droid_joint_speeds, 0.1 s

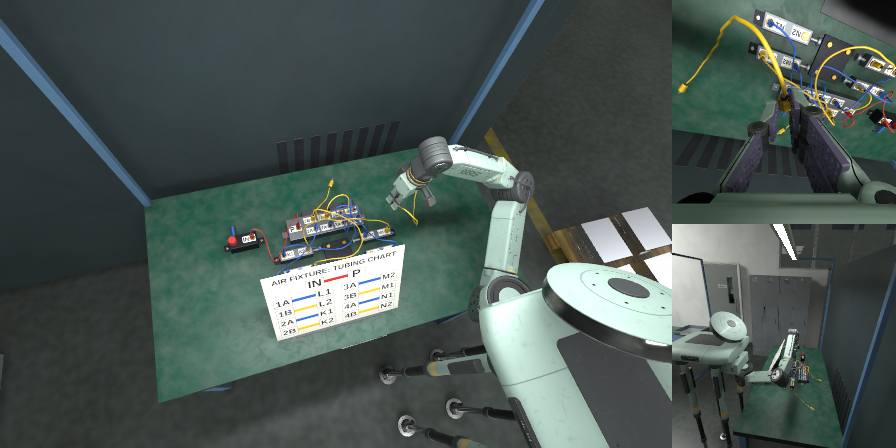R joints 30 111 -53 101 117 -111 67, 594 196 290, 9 13 -99, -31 95 10, 12. Torso joints 596. Base. Camera 173 583 1189, 39 -19 -90, -28 -96 8

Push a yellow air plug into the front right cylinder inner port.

[-0.30, -0.03, -0.50, -0.17, 0.39, -0.03, 0.25, 1.00, 0.005, 0.000, 0.000, 0.00]
